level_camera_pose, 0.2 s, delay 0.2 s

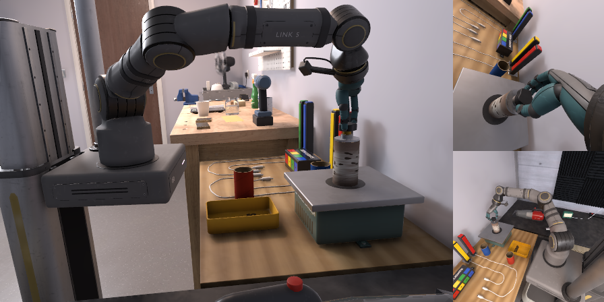R 257 125 698, 0 100 -1, 50 1 87, 33, tips 13 18 104, 18 63 105, 3 63 105. Base. Camera 365, -1 24 97, 100 5 0
R564531425500600499550501587033t500500500i500500500m500500500 B500500500

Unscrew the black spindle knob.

R564531425500600500580500559043t500493500i500505500m500506500
